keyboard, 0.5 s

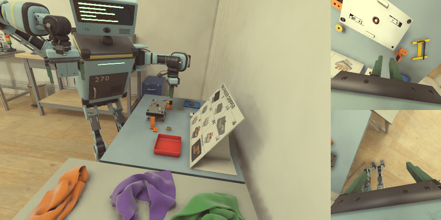R -408 238 727, 0 100 0, -80 0 -60, 110. L 63 400 1018, 1 100 -1, -15 1 99, 20. Base. Camera 531, 3 45 89, 100 -7 0

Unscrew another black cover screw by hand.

L> a94 f2 w18 e46
